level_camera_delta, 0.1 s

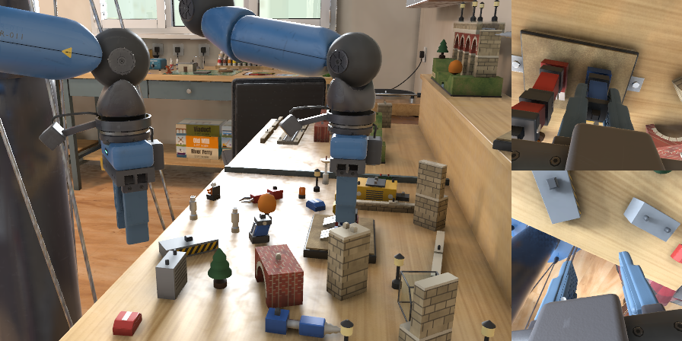R -169 268 633, 0 100 -1, 44 -1 -90, 50. L 136 275 708, 0 100 0, -21 0 -98, 23. Base. Camera 1138, 0 29 96, 100 0 0

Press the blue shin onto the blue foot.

R503500499500500500500 L500506500500500500477 B500500500
